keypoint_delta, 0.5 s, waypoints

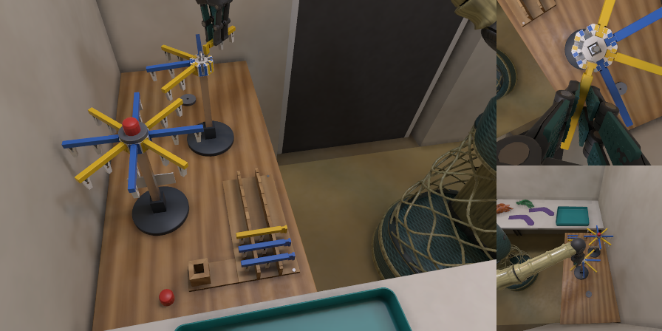R -80 446 825, 0 100 0, -82 0 57, 11. Base. Camera 1497, 0 76 65, 100 0 0

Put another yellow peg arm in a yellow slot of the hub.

R499504502491500506509500493
